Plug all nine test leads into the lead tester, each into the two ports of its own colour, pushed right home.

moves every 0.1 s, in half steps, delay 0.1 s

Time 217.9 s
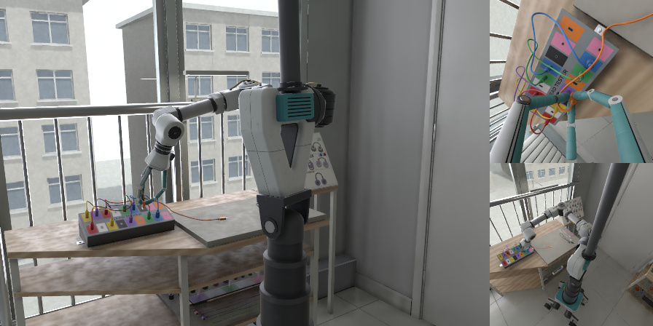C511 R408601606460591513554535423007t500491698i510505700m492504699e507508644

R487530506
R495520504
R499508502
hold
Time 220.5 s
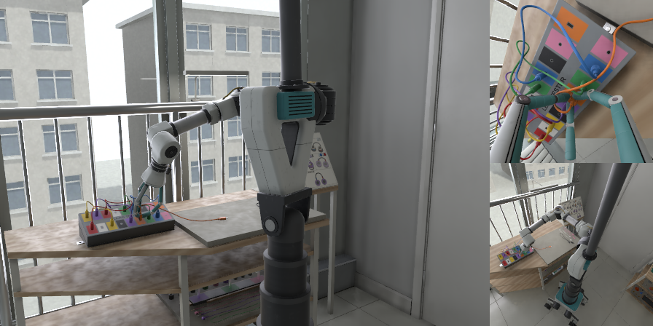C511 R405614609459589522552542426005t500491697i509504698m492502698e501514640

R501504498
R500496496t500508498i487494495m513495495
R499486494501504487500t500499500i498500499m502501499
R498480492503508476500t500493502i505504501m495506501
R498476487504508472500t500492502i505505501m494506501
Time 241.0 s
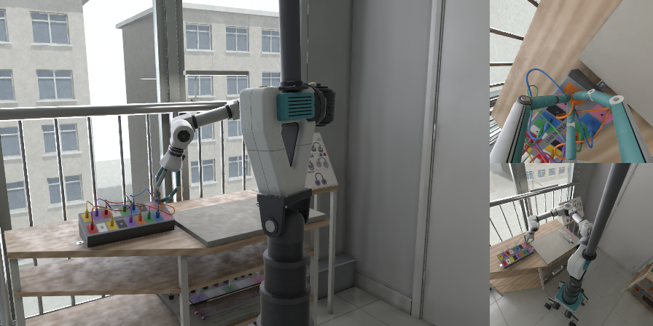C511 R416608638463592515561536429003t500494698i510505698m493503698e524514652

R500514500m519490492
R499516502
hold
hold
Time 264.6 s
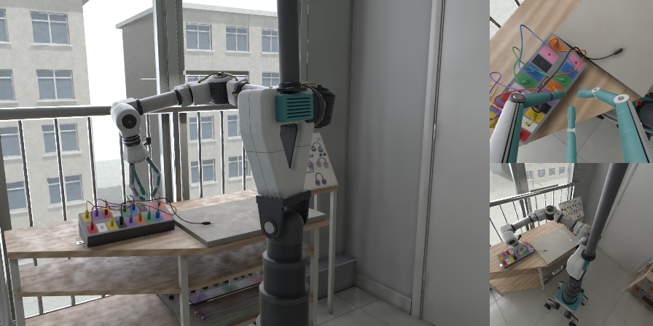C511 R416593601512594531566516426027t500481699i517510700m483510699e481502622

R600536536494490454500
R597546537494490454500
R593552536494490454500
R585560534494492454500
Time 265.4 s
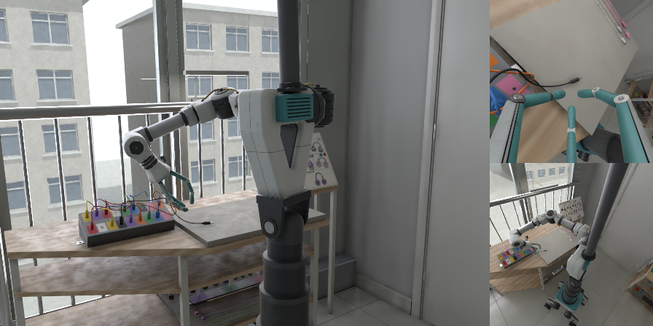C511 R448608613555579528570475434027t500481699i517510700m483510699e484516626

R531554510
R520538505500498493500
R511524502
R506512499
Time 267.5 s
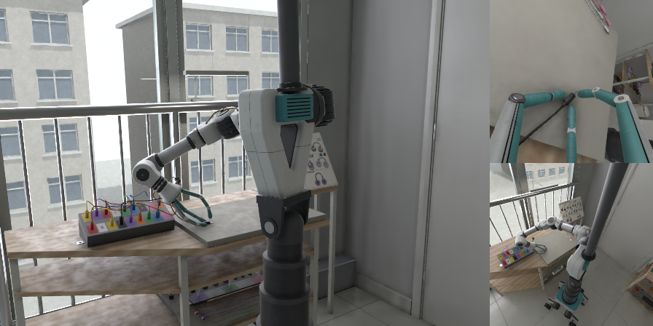C511 R462624622574567511545463419026t500481699i517510700m483511699e487533627

Rt500501501i497498500m502498501
Rt500507501i495497500m506495501
Rt500504501m504497500
Rt500505500i495497500m505496500
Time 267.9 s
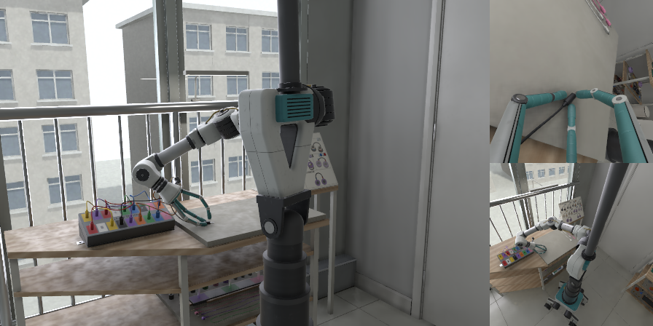C511 R462624622574567511545463419017t500486700i513508700m487508700e486533627

Rt500502499i497498499m503498499
Rt500505499i495497498m506496498
Rt500505498
Ri497498499m505495498
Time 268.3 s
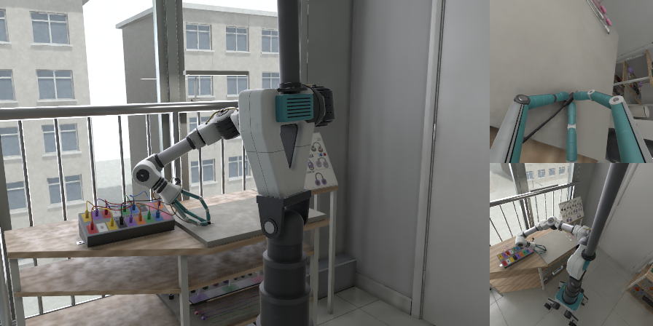C511 R462625622574567511545463419010t500488699i508505698m490507700e487533627

hold
hold
R499492494500496500500t500504499
R495484490500492500500
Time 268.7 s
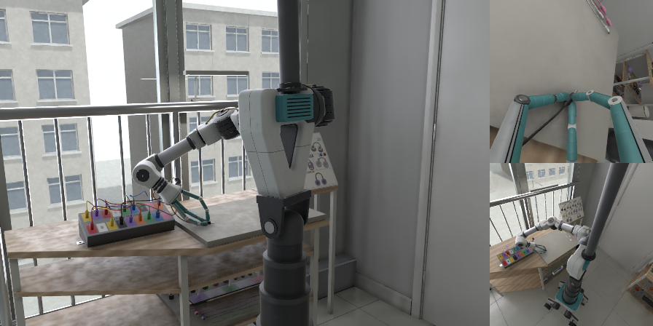C511 R463625622574567511545463419008t500488699i507504698m490508700e487533627

R486474477500484500500
R478470463500478500500
R467472447499468502500
R459478437501464503500
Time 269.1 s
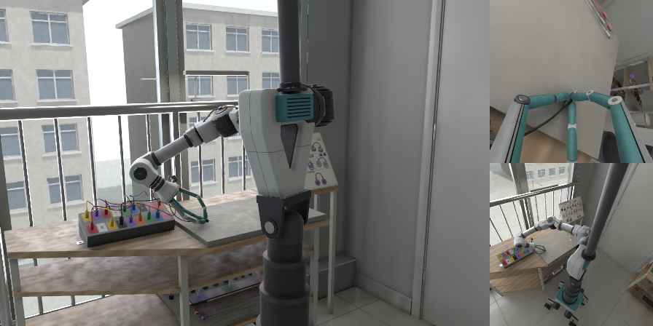C511 R460621619572567517553463424008t500489699i507504698m490508700e485531626

R456488430501460503500m504493498
R455498432499460502500
R463510442500464500500
R472516454500472500500
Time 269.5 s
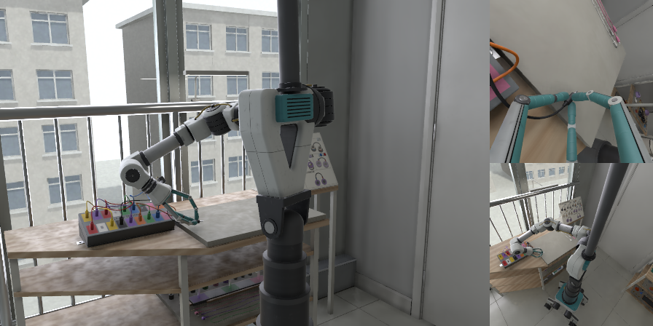C511 R453620609566568532569463437008t500488699i506504698m490507700e478528618

R483516471502482501500
R490512482499490502500
hold
hold
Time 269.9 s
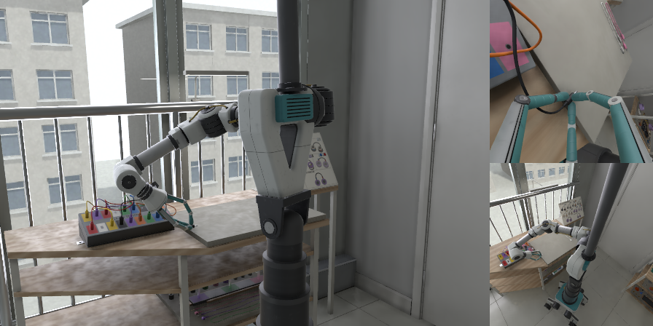C511 R449623605562568539575463445008t500488699i506504698m490507700e474529612

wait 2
R501506498
R501512498i499499500m505493498
R499514497m505493497
R499510497503500499500t500504499m504495498
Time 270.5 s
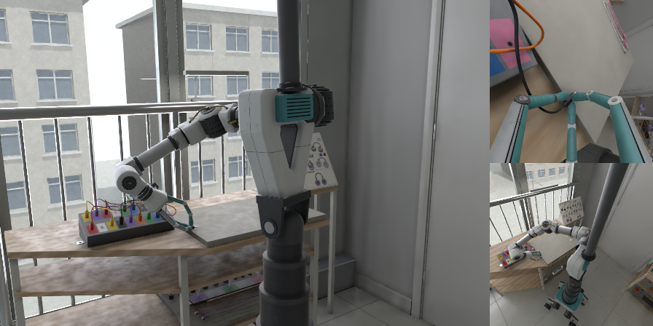C511 R449624605562568539575463445008t500488699i506503698m490507700e474530612

R499508494505500496500t500501500i500501500m501498500
R499508494508498491500t500499500i500501500m499500500
R497512493508498486500i501501500m498500500
R494514494511500483500t500498500i501500500m498500500
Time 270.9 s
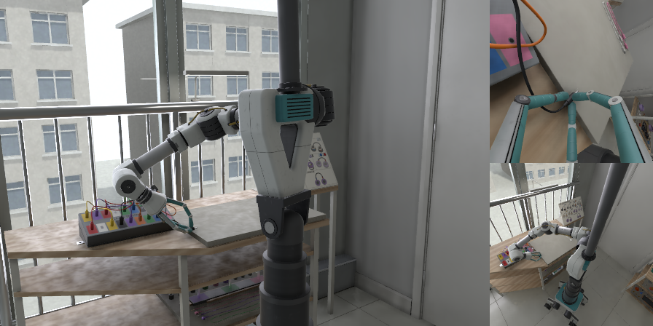C511 R449625605563566540575463444010t500488699i507505698m490508700e473532609

R494516494512500481500t500498500i501500500m498501500
R496512495511500483500
R499508494507500488500i497498499
hold
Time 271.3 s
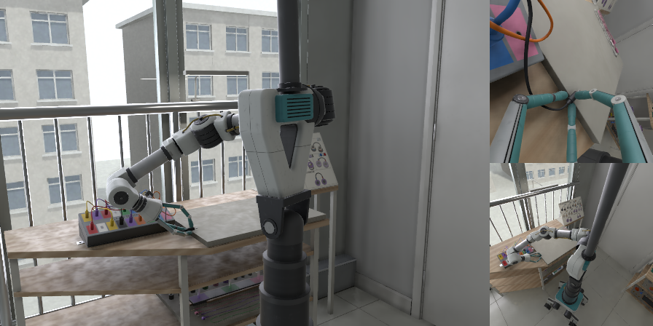C511 R448627604570556544570459442017t500485699i513507699m487509700e469539598

Ri495497498
Ri494497498
Ri493496498
Rt500505500i500501501m504496500
Ri501501501
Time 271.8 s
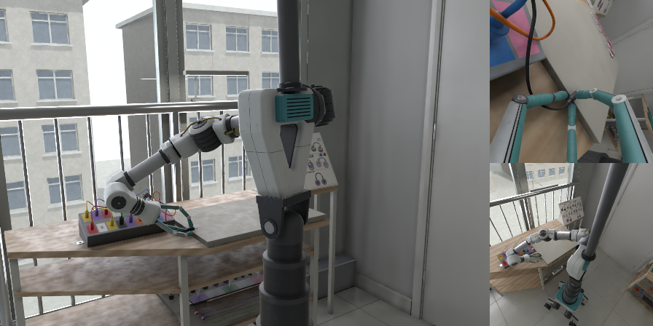C511 R448627604571554545569458441017t500485699i513507699m487509700e468539597

Rt500505500m504496500
Rt500499500m505497500
Rt500499500m505497500
Rt500503499i497499499m503498498
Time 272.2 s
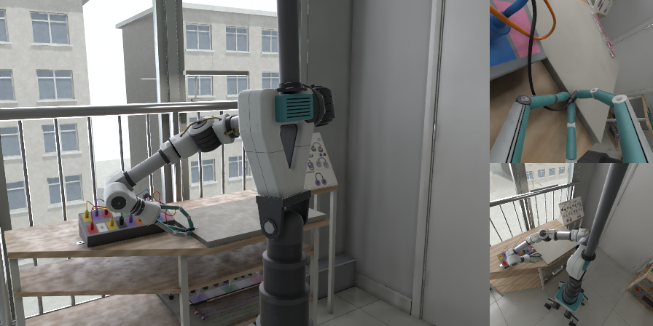C511 R448627604571555545569458441012t500489700i515508699m491505700e468540597

Rt500509497i491496497m507496496
Rt500510497i489494496m510495495
hold
Rt500508497i488493496m510494495
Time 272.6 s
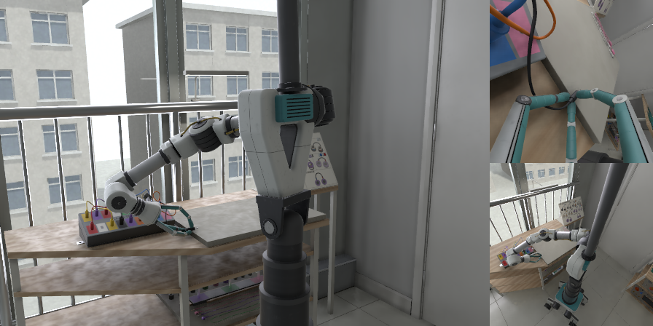C511 R448627604571555545569458441010t500491699i514508699m493504699e468540597

Rt500509497i487492496m512493495
Rt500510496i485491495m513492494
hold
hold
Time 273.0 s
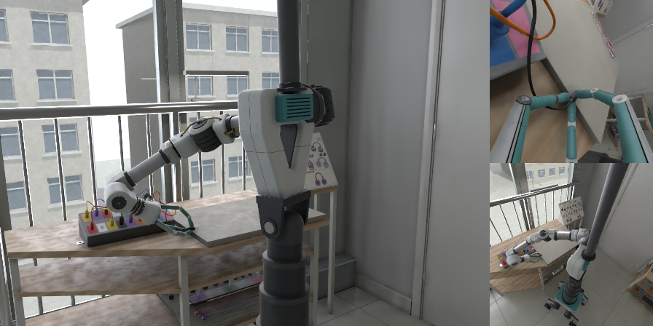C511 R448627604571555545569458441009t500492699i515508699m494504699e468539597

R499484497t500511496i483490493m515491493
R498466499500500504500t500512496i482490493m516490493
R494438501500502514500t500510496i485491494m513492494
R493418503500504523500t500508498i487493496m510494496
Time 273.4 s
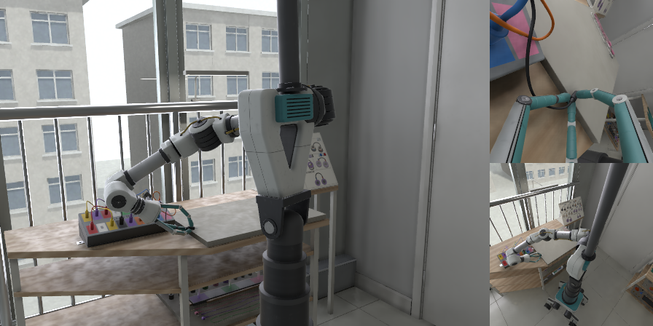C511 R448625604570555545570459442008t500492698i514508699m494504699e468538598

R489406507499508535500e526396575
R486404508498510541500t500508497i486492495m511493495e533382575
R480406509497512547500t500508497e538378571
R479412508497512547500e544388565
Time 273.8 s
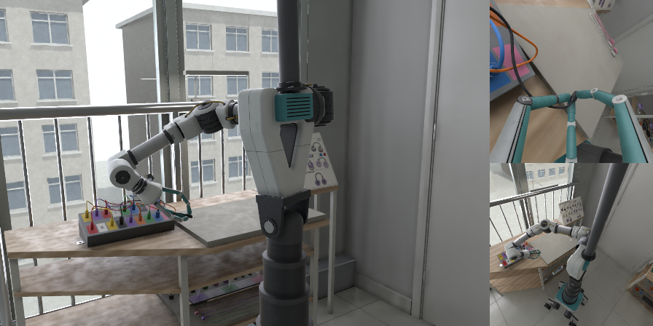C511 R446613605561566543574471440007t500493698i514508700m494503699e472522610

R475416510498512548500
R469420512498510548500
R465426514498510548500
R463430515497510547500
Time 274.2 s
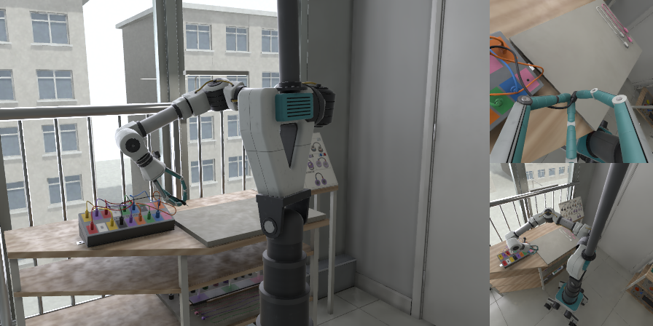C511 R441600607543582538576490435007t500493698i514508700m494503699e480505621

R462438516497512547500
R461444518498512548500
R461450518498510548500
R458456519498510548500e558480543
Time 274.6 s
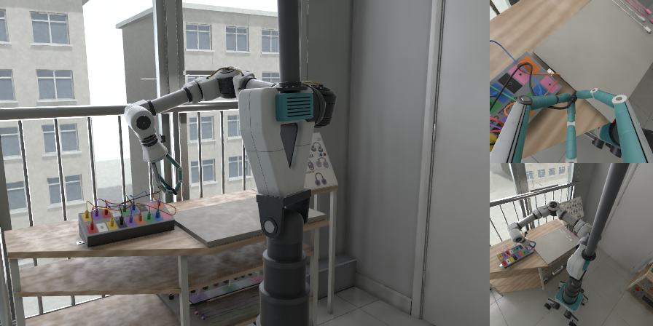C511 R433591610522591535571509431007t500493698i514508700m494503699e489495629

R457464520498510548500e555490541
R457472520498510548500e555498541
R459478521498510548500
R460486520497510550500
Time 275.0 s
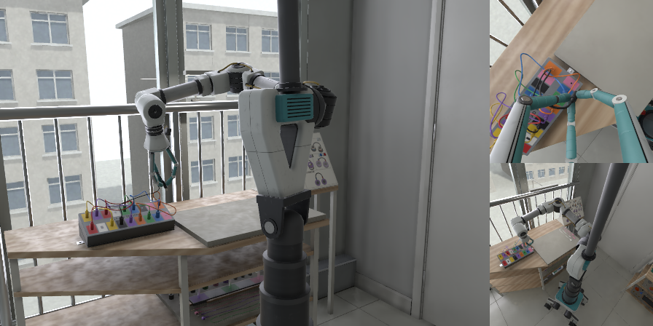C511 R424585613498594533562527427007t500493698i514508700m494503699e498492635

R461496521497510550500
R460506522498510548500
R456520525499508544500
R454534528500508538500
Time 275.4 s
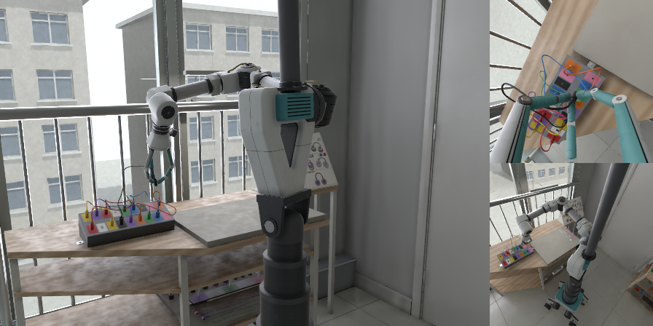C511 R416584617474591532548541423007t500493698i514508700m494503698e506493641

R452552531499506528500
R453564530
R463566526499502509500
R473558521e487538499
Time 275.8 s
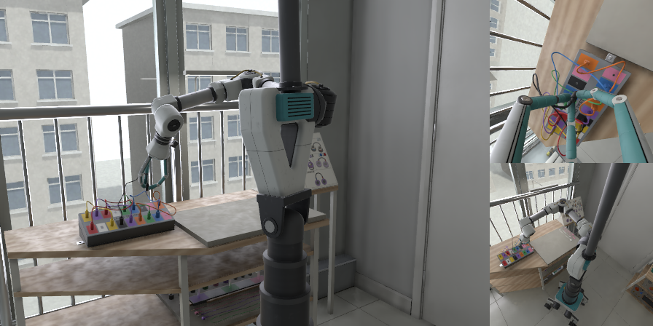C511 R407591622460585533537548421007t500493698i514508700m494503698e508499643

R484542514501500503500
R493526507
hold
hold
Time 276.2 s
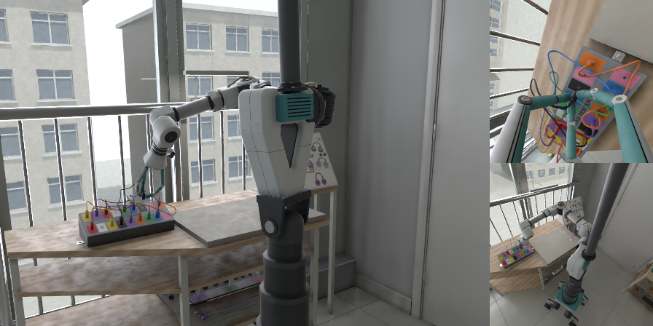C511 R403599626458585533536549420007t500493698i514508700m494503698e506504643

hold
hold
R499500497
R497506501t500509497m512493495
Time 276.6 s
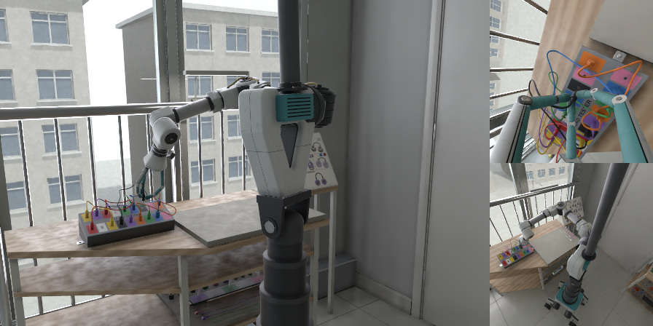C511 R403600626458585533536549421007t500493698i514508700m494503698e505505643

R494512501503500499500i485491494
R493520503
R492522502
R493520503
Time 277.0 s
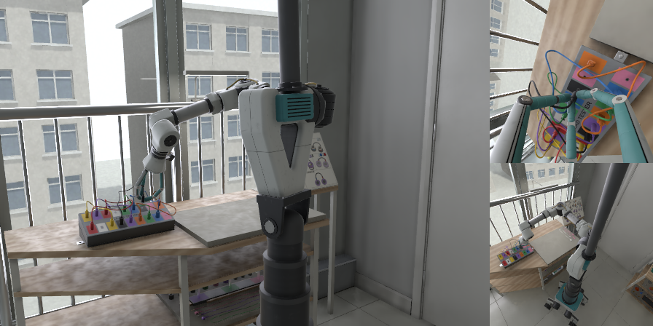C511 R403602626458585534536549421007t500493698i514508699m494503698e505506643

R496516502
R499514502
R499512502
R499512502
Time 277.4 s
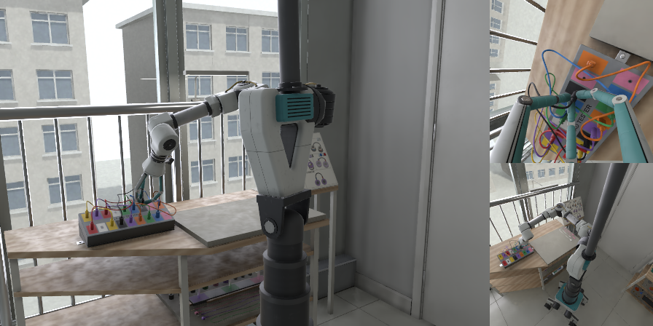C511 R402605627458584534536549421007t500493698i514508699m494503698e504508642

R498514503
R500518504t500511496i483490494m515492494
R499522506t500512496i481489493m517491493
R500520504t500514495i480488492m518490492
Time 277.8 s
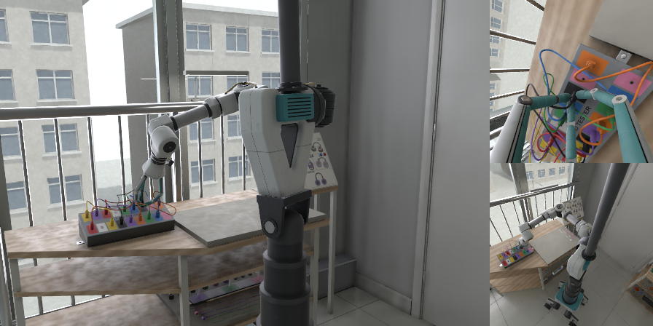C511 R401607628458584534536550421006t500493698i514508699m495502698e503510642

R501522506
hold
R500516504
hold
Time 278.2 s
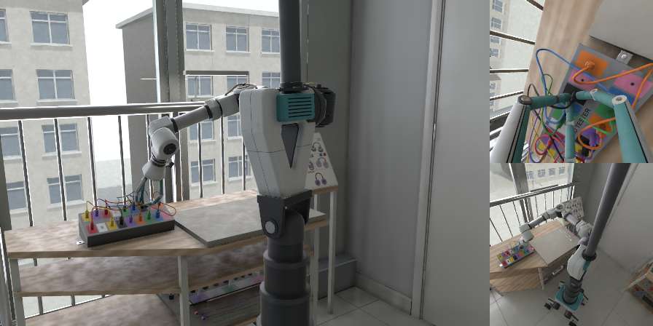C511 R401609628458584534536550421006t500493698i512509699m495500698e503511642

hold
R500504500
R501498498t500514495
Rt500508497i486491495m512497495
R501498498t500498499i496496498m500503499
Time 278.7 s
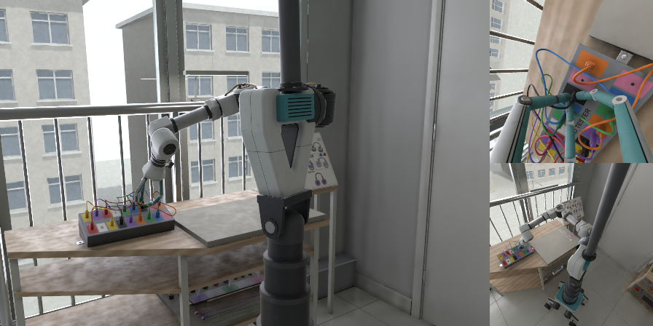C511 R401609628458584534536550421006t500493698i512509699m494500698e503511642

Rt500491501i502499501m491508501
Rt500490501i503500501m490509502
Rt500492501i503500501m491508502
R500496496t500497500m496503501
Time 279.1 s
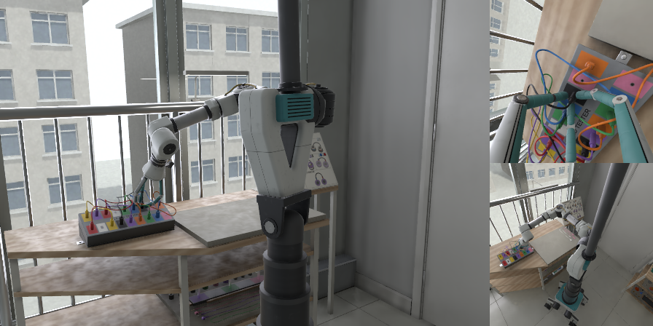C511 R401609628458584534536549421018t500485699i514509699m488507699e503511642

R501494494m497502500
R500490493t500501500
R500486493500502496500m497501501e493486493
R499482494500504488500m498500501e484482488
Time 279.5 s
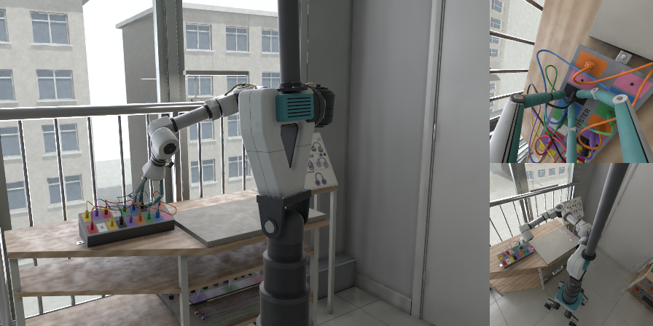C511 R402608628458584534536549421023t500482699i515509700m485510699e503511642

R498472492498508477500e469484478
R497464489497512467500t500497500i502502500m498500500e455482467
R498448487494514464500m499500500
R507436485491516461500
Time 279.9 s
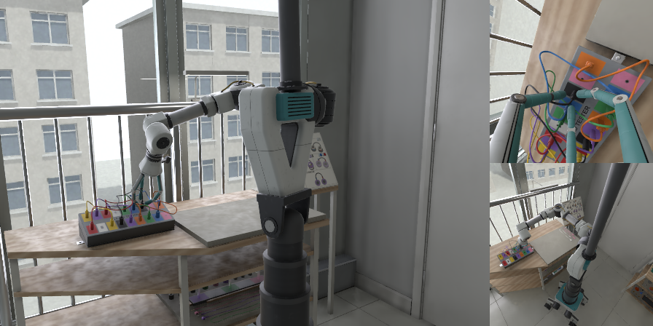C511 R402605627468588534538545419025t500482699i516509700m482510700e499508639

R527428491486520465500m501500500
R549424500480526471500
R575426516477530476500
R597434530476532478500
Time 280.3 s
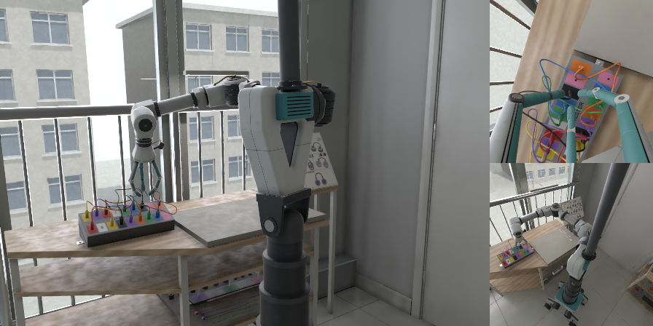C511 R407595626490595530537532413028t500479699i517511700m482510700e494503635

R614446540477532481500
R623458548478530482500
R628466551478528482500
R631476555480526483500
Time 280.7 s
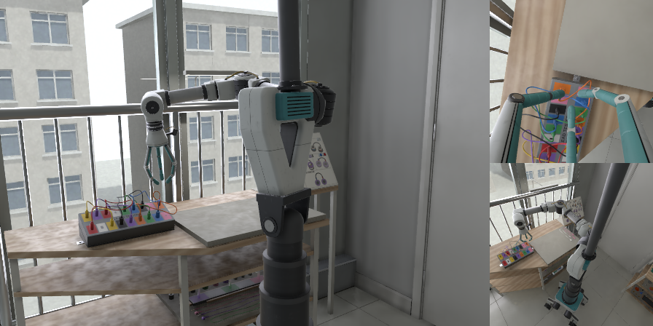C511 R424586631505598518523516404028t500479699i517511700m483510700e506500642

R631482555482526484500
R629486557481524486500
R629490557482524487500
R631494558482522487500e608508532
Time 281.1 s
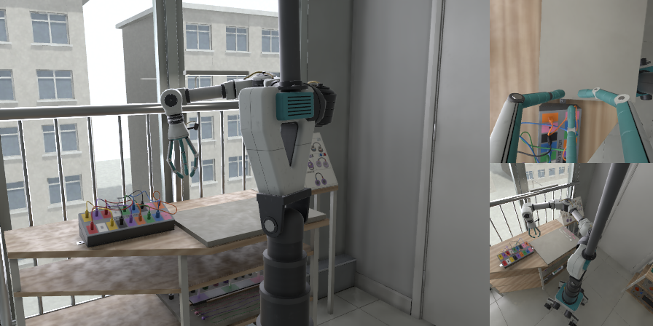C511 R446583640515599506510504401028t500479699i517511700m483510700e523501650

R633498559483522485500
R630502560483522485500
R630504560483522485500
R630508560485522486500
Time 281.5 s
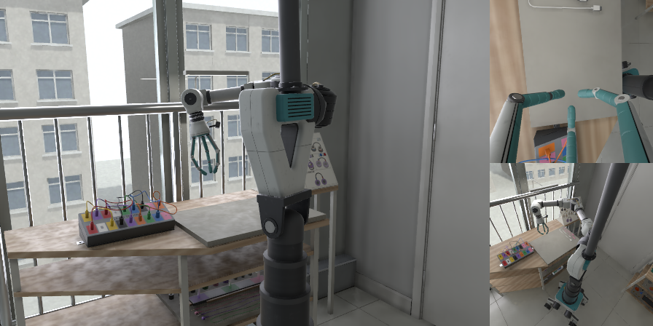C511 R468582650522597493497494400028t500479699i517511700m483510700e541502655

R633510559483520485500
R632512561482522487500
R630516560482522487500
R629520561483522485500e574516494
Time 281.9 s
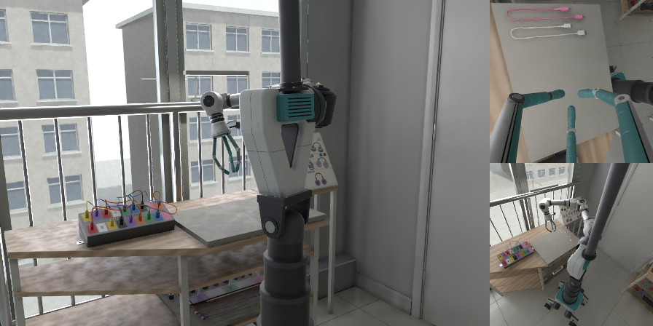C511 R493584661529594479482484403028t500479699i517511700m483510700e560507656

R630524560483524485500
R628528559482524484500
R628536559480526483500
R624542558480528483500
